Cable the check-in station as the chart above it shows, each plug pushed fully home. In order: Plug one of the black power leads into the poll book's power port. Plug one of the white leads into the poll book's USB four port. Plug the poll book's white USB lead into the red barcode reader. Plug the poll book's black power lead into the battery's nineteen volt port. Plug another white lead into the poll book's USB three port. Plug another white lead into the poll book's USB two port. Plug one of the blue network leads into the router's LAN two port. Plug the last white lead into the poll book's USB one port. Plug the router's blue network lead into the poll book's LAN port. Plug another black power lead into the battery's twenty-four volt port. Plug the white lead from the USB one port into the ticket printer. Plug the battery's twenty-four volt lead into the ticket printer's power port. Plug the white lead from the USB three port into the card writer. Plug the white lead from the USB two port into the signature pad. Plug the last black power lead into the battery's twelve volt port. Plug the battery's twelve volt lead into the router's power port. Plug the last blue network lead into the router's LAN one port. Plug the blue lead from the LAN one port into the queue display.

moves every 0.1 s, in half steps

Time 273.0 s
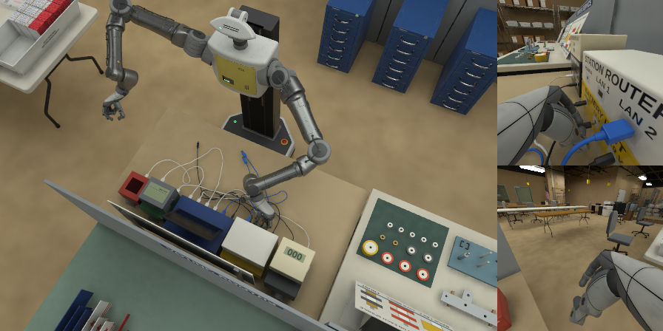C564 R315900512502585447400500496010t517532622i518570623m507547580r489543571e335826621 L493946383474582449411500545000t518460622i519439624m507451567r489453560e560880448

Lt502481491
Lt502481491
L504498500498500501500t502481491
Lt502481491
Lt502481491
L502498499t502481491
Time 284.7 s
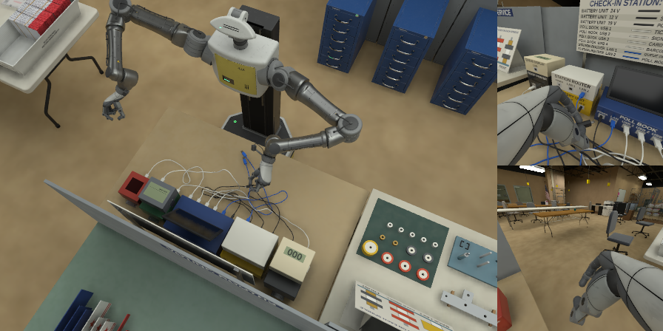C564 R315900512502585447400500496010t517532622i518570623m507547580r489543571e335826621 L484917423439577481470500595000t518458622i519438623m507451567r489454560e592860467

L588500414500440500500t505464477
L585504413500440500500t505464476
L574514408500442500500t505464476
L558526400500442500500t505464477
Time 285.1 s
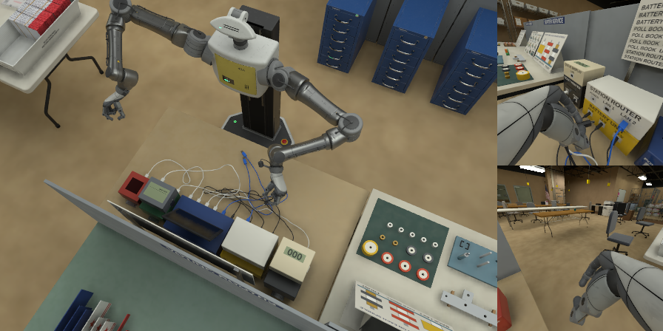C564 R316900512502585447400500496010t517532622i518570623m507547580r489543571e335826621 L503918403452577458433500575000t518458622i519437623m507451567r489454560e591862467

L535534398498446501500t505464477
L510536407498452501500t505464477
L494534420500462500500t505465476
L485530433499478498500t505465476
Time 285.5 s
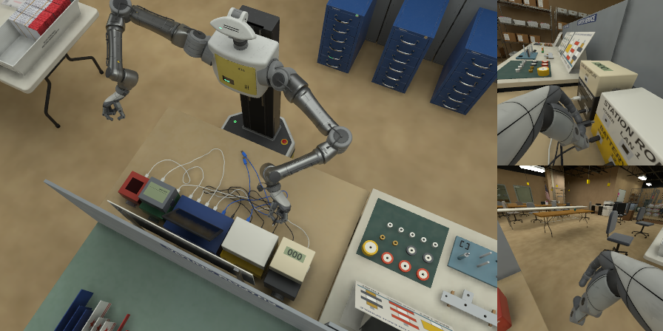C564 R315900512502585447400500496010t517532622i518570623m507547580r489543571e335826621 L509925382469577444412499548000t518457622i519437623m507451567r489454560e580874458

L486522456497490499500t505465476
L490508480t505465477
Lt504466478i508535473
Lt503471482i507532478m500499499r500499499
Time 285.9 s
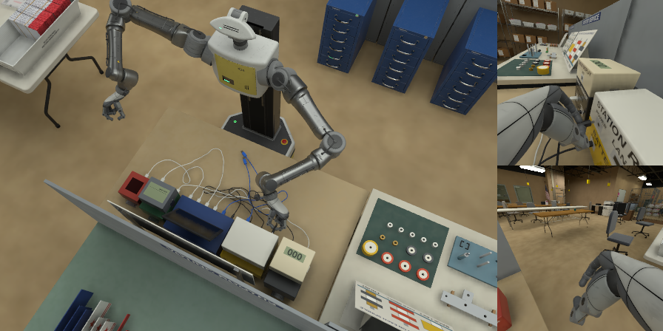C564 R316900512502585447400500496010t517532622i518570623m507547580r489543571e335826621 L508928376472577442410500544000t518457622i519437623m507451567r489454560e575877455

Lt503476486i506528483m500499498r500499498
Lt502481490i505523487m500499498
L498500501t502483492i504520490m500500499
L496498502t502482491i504518490m500500501r500500501
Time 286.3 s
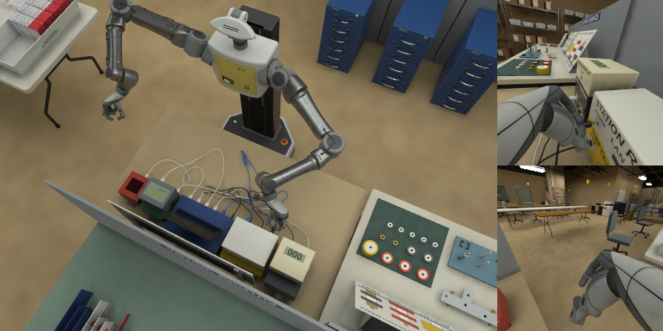C564 R315900512502585447400500496010t517532622i518570623m507547580r489543571e335826621 L507928376472576442410500544000t518459622i519439623m507450565r489453558e574877455

Lt502481491
Lt502481491m500501501
Lt502481491m500501501r500500501
Lt502481491
Lt502481491
Lt502481491
Lt502481491
Lt502481491
Lt502481491
Lt502481491
Lt502481491
L501498502504502498500t502481491
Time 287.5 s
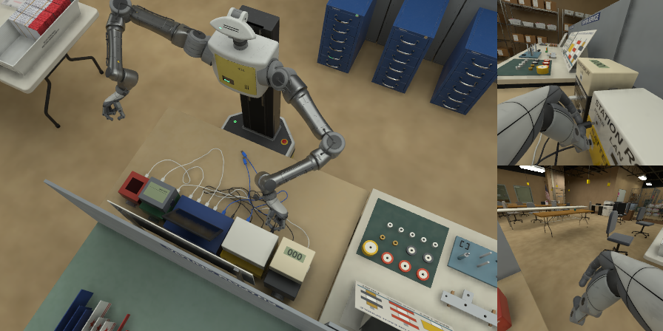C564 R315900512502585447400500496010t517532622i518570623m507547580r489543571e335826621 L507928376472576442410500544000t518459622i519439623m507451567r489453560e574877455

L502496499509506495500t502481491
L502494499509506495500t502481491
L500496500t502481491
L500500500t502481491
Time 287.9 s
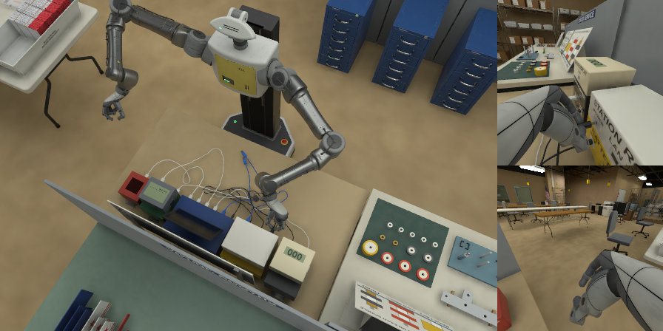C564 R315900512502585447400500496010t517532622i518570623m507547580r489543571e335826621 L507928376472580447411500547000t518459622i519439623m507451567r489453560e574876454

L500500500t502481491
Lt502481491
Lt502481491
Lt502481491
Lt502481491
Lt502481491
L504498503t502481491
Lt502481491
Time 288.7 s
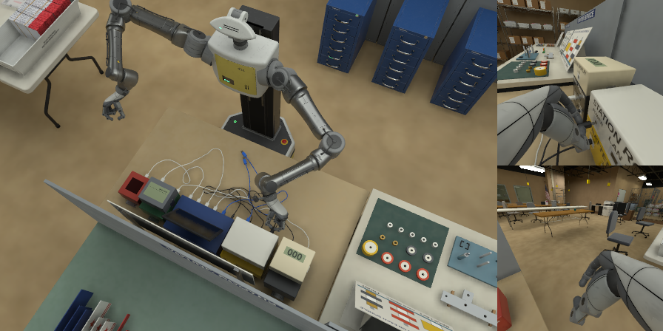C564 R315900512502585447400500496010t517532622i518570623m507547580r489543571e335826621 L507928376472580447412500547000t518459622i519439623m507451567r489453560e574876454

Lt502481491
Lt502481491
Lt502481491
Lt502481491
Lt502481491
L499498498t502481491
L498498496t502481491
L498498496t502481491
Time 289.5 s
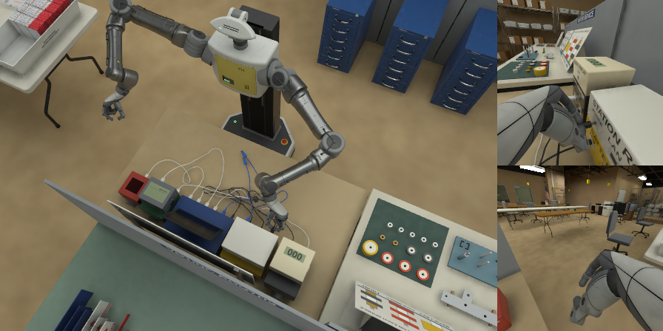C564 R316900512502585447400500496010t517532622i518570623m507547580r489543571e335826621 L506928375472580447412500547000t518459622i519439623m507451567r489453560e573876454

L499498498t502481491
L500498496t503481491
Lt503477489i505521487
Lt504474486i506524484
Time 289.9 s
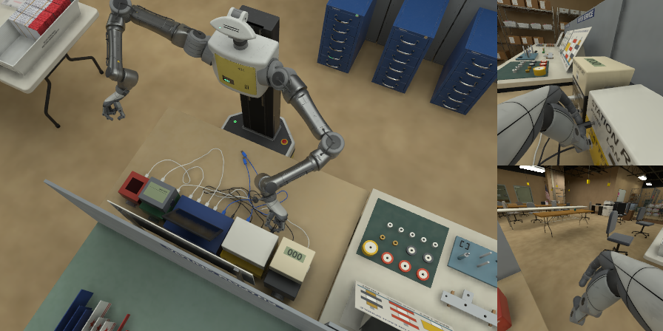C564 R316900512502585447400500496010t517532622i518570623m507547580r489543571e335826621 L506928375472580447412500547000t518460622i519439623m507451567r489453560e573876454

Lt504470483i506528481
Lt505467480i507530477
Lt505463477i508533474
Lt506462475i509534472
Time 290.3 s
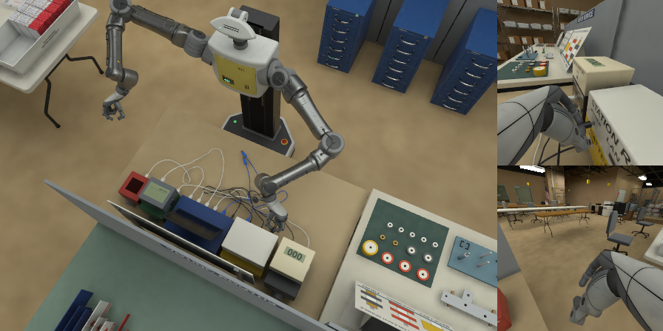C564 R316900512502585447400500496010t517532622i518570623m507547580r489543571e335826621 L506928375472580447412500547000t518459622i519439623m507451567r489453560e573876454

Lt506462476
Lt506463476
L501496497t506463475
Lt506463475
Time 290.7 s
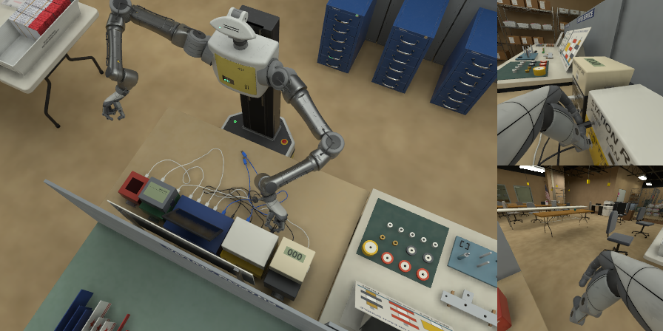C564 R315900512502585447400500496010t517532622i518570623m507547580r489543571e335826621 L506928375472580447412500547000t518459622i519439623m507451567r489453560e573876454

L500496496t506463475
L499496494t506463475
L496496488t506463475
L494498485t506463475
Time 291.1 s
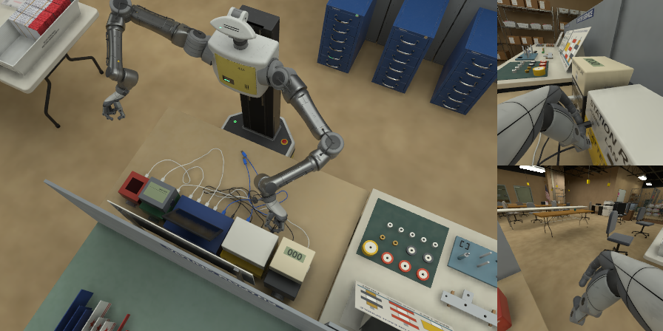C564 R316900513502585447400500496010t517532622i518570623m507547580r489543571e335826621 L506928374472580447412500547000t518459622i519438623m507451567r489453560e572876454

L493498481t506463475
L491496478t505463476
L491496478t505463476i509535472
Lt505463476
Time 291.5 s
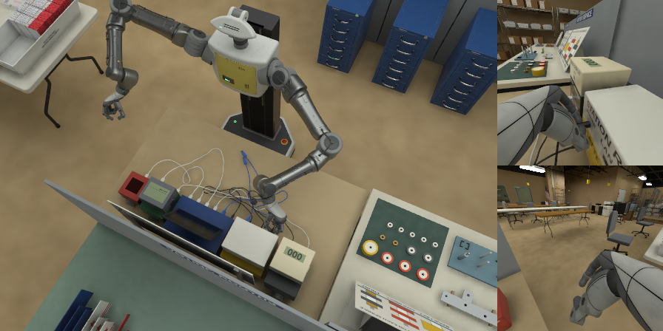C564 R316900513502585447400500496010t517532622i518570623m507547580r489543571e335826621 L505928373472580447412500547000t518459622i519438623m507451567r489453560e571877453

Lt505463476
Lt505463476
Lt505466479i508532476
L498500492t501483492i503517491
L504500503t500501500i500501500
L503500505i499499500
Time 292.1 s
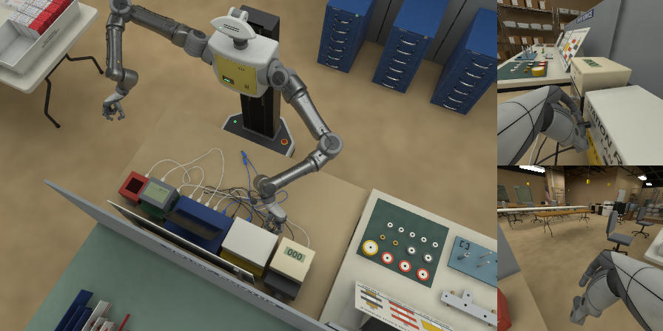C564 R315900512502585447400500496010t517532622i518570623m507547580r489543571e335826621 L505928373472580447412500547000t518460622i521438623m507451567r489453560e571876453

L503500505
Lt500501500i499499500
Li500498500
L506480512t499506500i499494500m500501502r500501502
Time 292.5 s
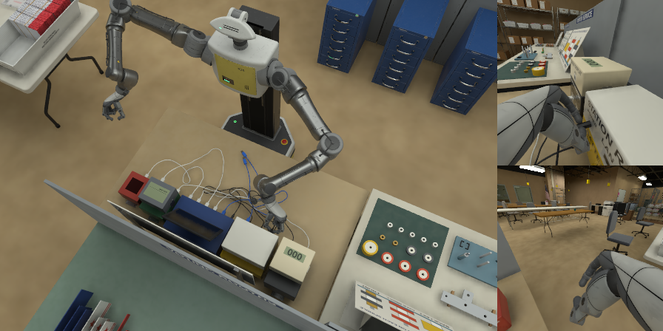C564 R315900512502585447400500496010t517532622i518570623m507547580r489543571e335826621 L505928374472580447412500547002t518462622i519435623m507451567r489453560e572876453

L514456527t499509500i499491500m500501506r500503506
L524440551500504500500i499495500m500501506r500503507
L528440576500508500500t500503500m499500507r500502507
L512462597500518500500m499500506r500501505
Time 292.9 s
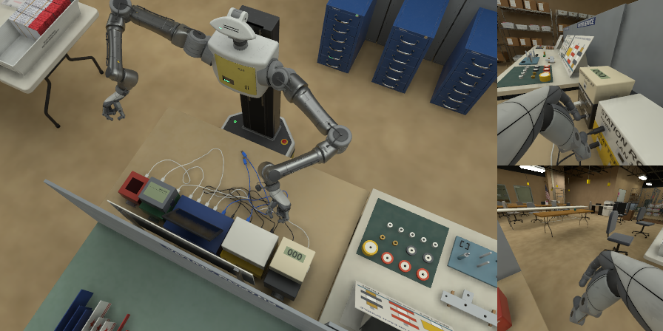C564 R316900512502585447400500496010t517532622i518570623m507547580r489543571e335826621 L510916386470579447414500550012t516470622i518429623m507453576r489456568e580868457

L486492611500530500500m500500505
L464518613501542502500r500500502
L453530608503550501500m500500502
L452532599501556502500
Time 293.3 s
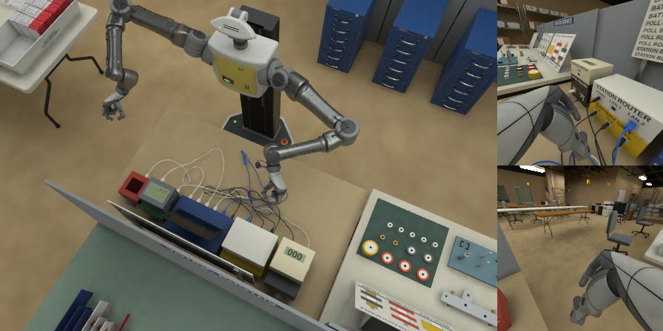C564 R315900512502585447400500496010t517532622i518570623m507547580r489543571e335826621 L501920409455579459434500575012t516469622i518429623m507453580r489457571e589864464

L455528591501560502500
L460526584501560502500
L463524576501560502500
L464522570501560502500
